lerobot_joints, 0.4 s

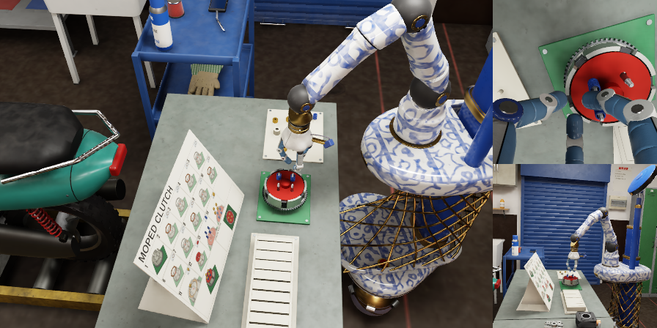R joints -19 22 -10 115 5 43 -24, 464 72 123, 1 -1 -100, 86 50 0, 19, tips 0 -18 146, 15 9 146, -15 9 146. Torso joints 506. Base. Camera 735 972 1212, -9 -64 -76, -99 15 -1
{"j1.pos": -19.1, "j2.pos": 22.5, "j3.pos": -10.3, "j4.pos": 114.6, "j5.pos": 4.8, "j6.pos": 43.1, "j7.pos": -24.1, "grip.pos": 13, "thumb_x.pos": 0.0, "thumb_y.pos": -17.6, "thumb_z.pos": 145.7, "index_x.pos": 14.8, "index_y.pos": 8.7, "index_z.pos": 145.8, "middle_x.pos": -15.1, "middle_y.pos": 8.6, "middle_z.pos": 146.1, "t1.pos": 506.5, "forward.pos": 0.0, "left.pos": 0.0, "turn_left.pos": 0.0}

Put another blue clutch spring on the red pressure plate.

{"j1.pos": -7.7, "j2.pos": 19.0, "j3.pos": -12.3, "j4.pos": 122.7, "j5.pos": 5.4, "j6.pos": 39.1, "j7.pos": -37.4, "grip.pos": 20, "thumb_x.pos": 0.0, "thumb_y.pos": -22.1, "thumb_z.pos": 146.7, "index_x.pos": 19.1, "index_y.pos": 11.1, "index_z.pos": 146.8, "middle_x.pos": -19.2, "middle_y.pos": 10.6, "middle_z.pos": 146.2, "t1.pos": 506.4, "forward.pos": -0.2, "left.pos": 0.0, "turn_left.pos": 0.0}
